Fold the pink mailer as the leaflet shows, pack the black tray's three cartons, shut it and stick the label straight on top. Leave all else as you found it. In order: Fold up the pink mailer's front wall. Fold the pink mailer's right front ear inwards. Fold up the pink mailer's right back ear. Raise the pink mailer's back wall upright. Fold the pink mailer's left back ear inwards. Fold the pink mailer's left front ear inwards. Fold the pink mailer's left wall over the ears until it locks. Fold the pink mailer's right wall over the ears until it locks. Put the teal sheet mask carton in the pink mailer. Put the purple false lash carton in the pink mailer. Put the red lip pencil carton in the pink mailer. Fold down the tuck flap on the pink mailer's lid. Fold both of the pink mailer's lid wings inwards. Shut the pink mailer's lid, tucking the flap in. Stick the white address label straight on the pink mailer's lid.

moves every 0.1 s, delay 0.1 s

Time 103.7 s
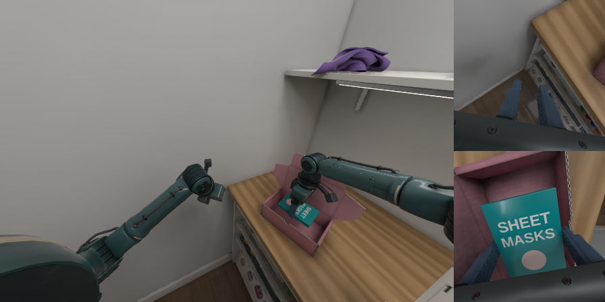C531 R568626349499600502425500434089e594552279 L488619356517586547594500465025e422605293 E519531

R501520501e493509504
R500528500e492512503
R500532500
R501533500
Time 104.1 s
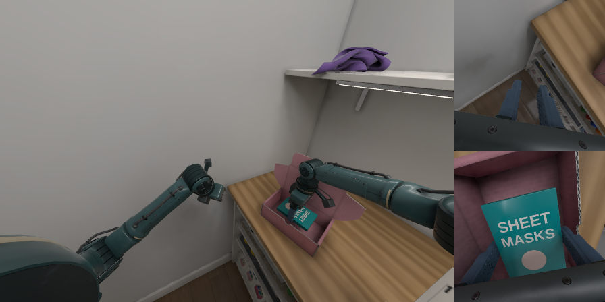C531 R568635349499600501425500434089e591558280 L488619356517586547594500465025e422605293 E519531

R500529500
R500520500
R500511500
R500504501
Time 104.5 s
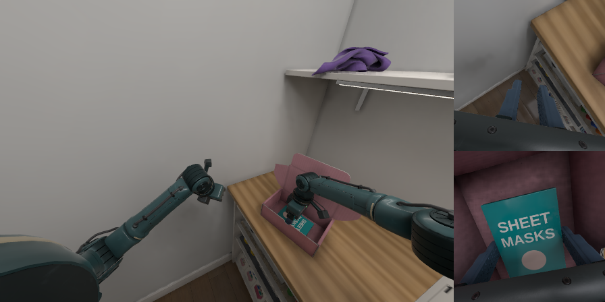C531 R568646349499600502425500434089e588564281 L488619356517586547594500465025e422605293 E519531

R500501500
hold
hold
R500501499500500500510
hold
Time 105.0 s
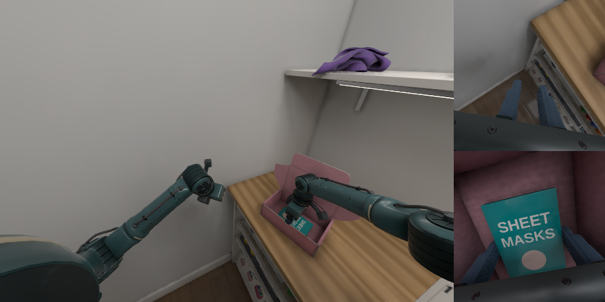C531 R568647349499600502425501434089e588564281 L488619356517586547594500465025e422605293 E519531

R500501500
hold
R500489500
R500469500
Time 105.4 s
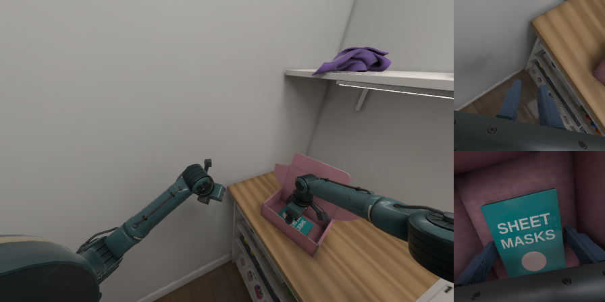C531 R568647349499600502425501434099e589563281 L488619356517586547594500465025e422605293 E519531

R500454501e514472499
R500451500e512469499
R504458488499496500500e521470490
R512470468500489499500
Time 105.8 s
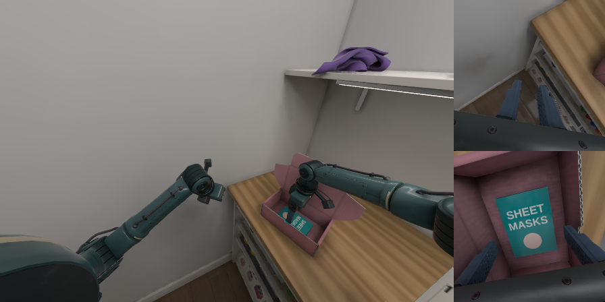C531 R568628348499600502425501434099e596550278 L488619356517586547594500465025e422605293 E519531

R520480453501483498495
R526484447501481498500
R532487448501480498492
R538492451500480497500e537488452
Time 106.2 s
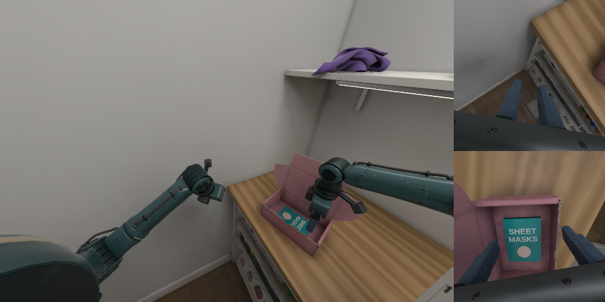C531 R578619328502600505444505417091e616542261 L488619356517586547594500465025e422605293 E519531

R545497455500480497495e532491450
R550502461500480497500
R554506466499480497495
R555508469499480497500
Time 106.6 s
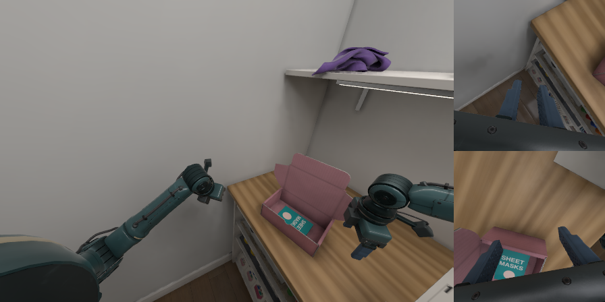C531 R598618310506600507472509404080e628541239 L488619356517586547594500465025e422605293 E519531

R556508470500480497495
R557508471500480496500e509504458
R557507472499480496495e506502460
R556506473499480496500e504505463
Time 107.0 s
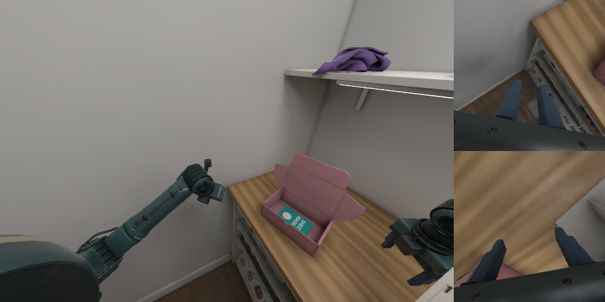C531 R620621299508599509498510400074e632543224 L488619356517586547594500465025e422605293 E519531

R556508471499480496496e501506466
R556510469500480495500e499505469
R554513468500480495500
R550516466499480495500
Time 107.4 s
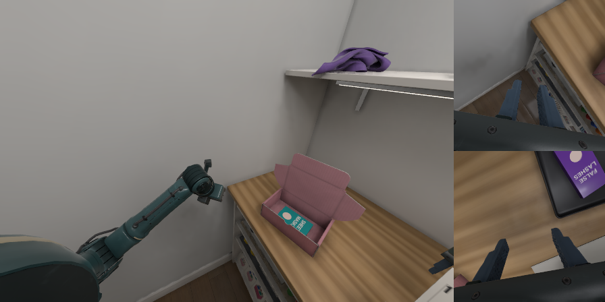C531 R648625285513598513532508406065e633546206 L488619356517586547594500465025e422605293 E519531

R547521464498480495500
R545524463498480495500
R537521468499484496500
R519511482500491498500
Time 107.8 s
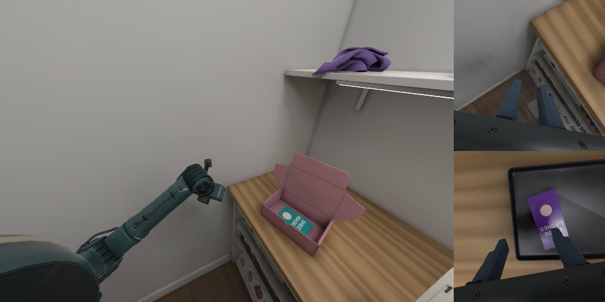C531 R669635269516598515558503419065e632548199 L488619356517586547594500465025e422605293 E519531

R505503495500497499500
hold
hold
hold
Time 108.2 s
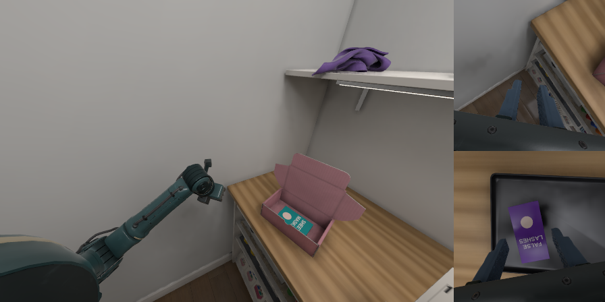C531 R671636266517597515562502422065e632548198 L488619356517586547594500465025e422605293 E519531

hold
R500499502
hold
hold
hold
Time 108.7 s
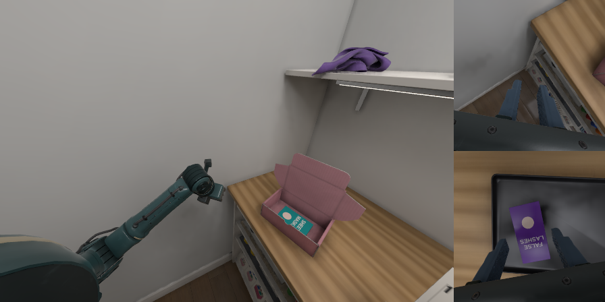C531 R671636267517597515562502422065e632548198 L488619356517586547594500465025e422605293 E519531

R500509500
R500518501
R500518501
R501514500
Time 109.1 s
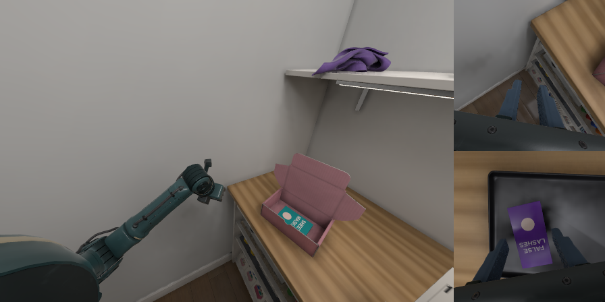C531 R671642267517597515562502422065e632549202 L488619356517586547594500465025e422605293 E519531

R500512500
R500511499
R500507500
hold
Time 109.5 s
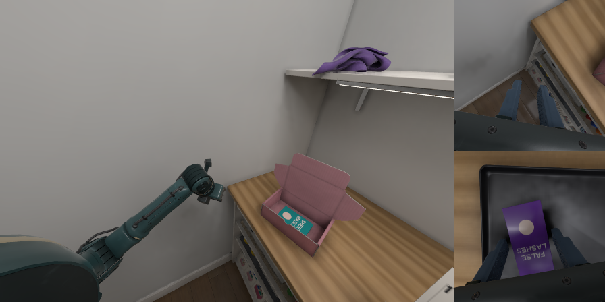C531 R672646267516597515562502422065e633550204 L488619356517586547594500465025e422605293 E519531

hold
R500500499500500500490
R500500500
hold
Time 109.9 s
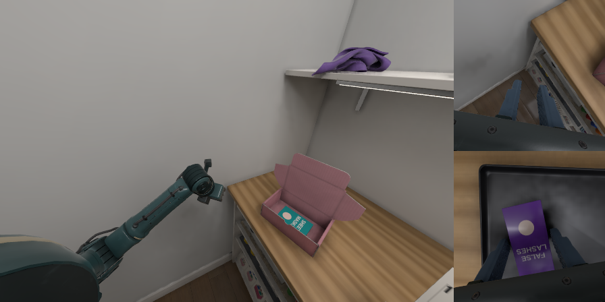C531 R672646267517597515562502422055e633550204 L488619356517586547594500465025e422605293 E519531

hold
R500500500500500500491
hold
hold
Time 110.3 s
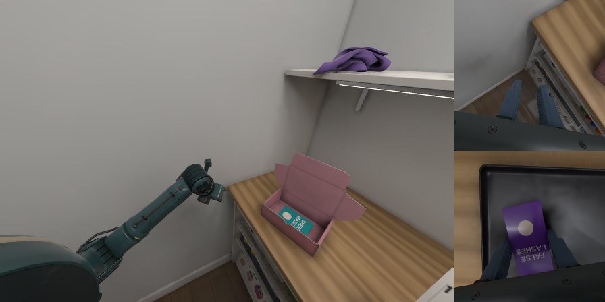C531 R672646267516597515562502422051e633550204 L488619356517586547594500465025e422605293 E519531

hold
R500498500500500500495
R500491500
R500483500
R500480500
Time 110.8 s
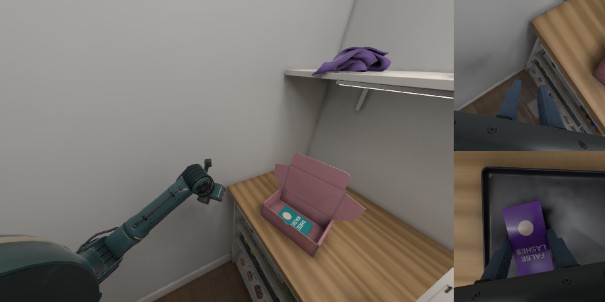C531 R672642267517597516562502422051e632549202 L488619356517586547594500465025e422605293 E519531

R500481499
R500488500
R500496500
hold
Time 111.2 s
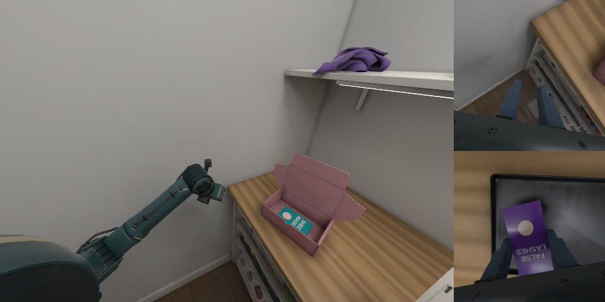C531 R672637267517597515562502422051e632549199 L488619356517586547594500465025e422605293 E519531

hold
R487481512
R474462524
R468455528
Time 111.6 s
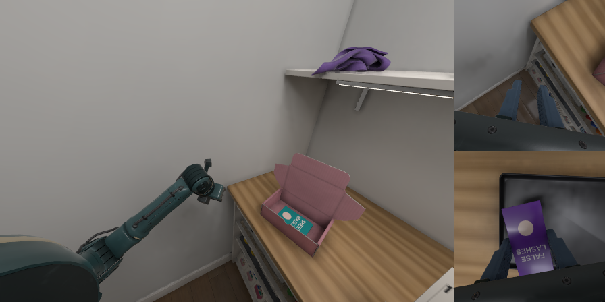C531 R666629272517597516562502422051e632548198 L488619356517586547594500465025e422605293 E519531

R467457527499499500500
R465458527
R463459527
R460462527
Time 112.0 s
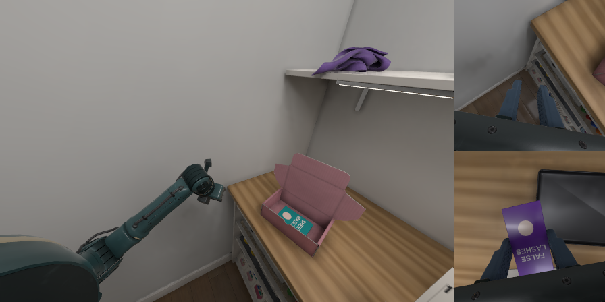C531 R653612282517597515563501422051e632546199 L488619356517586547594500465025e422605293 E519531

R458466526500499500500e502490520
R454473524e501488523
R449479523e501489525
R445487521e500491529
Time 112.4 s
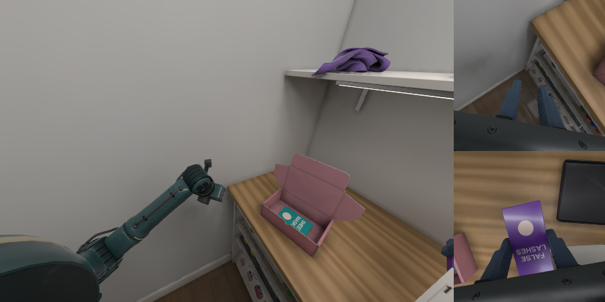C531 R630597294517597515564501423051e633541211 L488619356517586547594500465025e422605293 E519531

R444495521500499501500e498491534
R445500523e495491541
R446501527e492489545
R448503531
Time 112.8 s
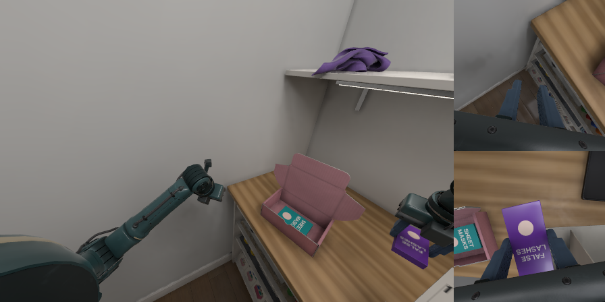C531 R605597304516598515564501423051e631537229 L488619356517586547594500465025e422605293 E519531

R451504535500499500500
R454508539
R458513541
R464520543501499501500e471506548
